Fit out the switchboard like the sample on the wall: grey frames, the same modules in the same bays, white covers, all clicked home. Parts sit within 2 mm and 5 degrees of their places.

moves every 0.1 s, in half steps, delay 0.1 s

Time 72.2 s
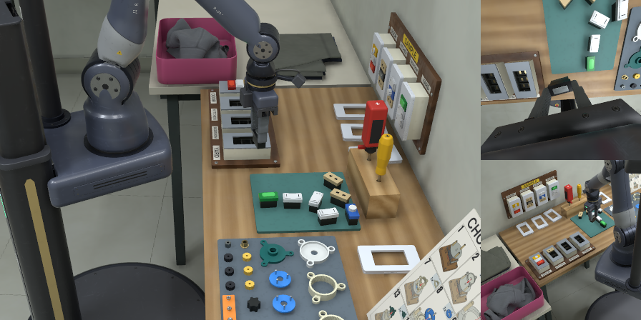C535 R513699562500600499527499404043e458576563

R483502632501512502500
R483502632501510502500
R484502631502510499500
R484500631502512499500
R484502633501512502500
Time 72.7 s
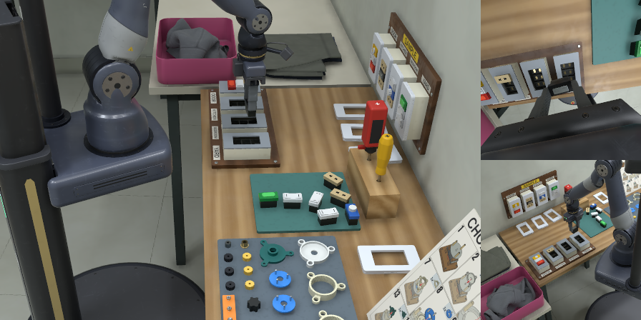C535 R509699598500600499517499401043e458577576

R484506633501510502500
R485516625503510500500
R489538604502508499500
R492558573502506499500
R496556539
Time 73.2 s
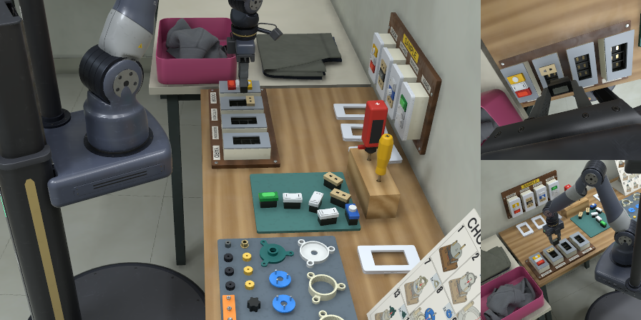C535 R505703632500600499507499400043e462582593

R498542514
R500522500
R500508497
R500502497
hold
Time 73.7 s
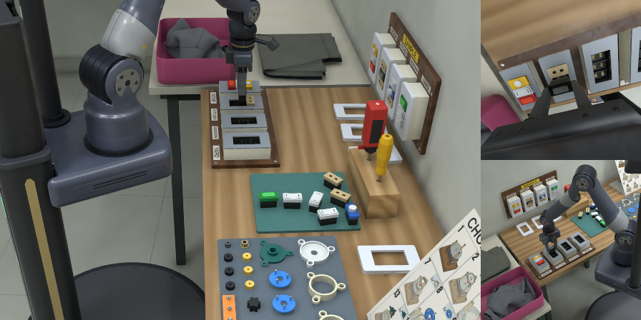C535 R504712637500600500506500400043e466587600

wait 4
R499498496
hold
hold
hold
R499506498
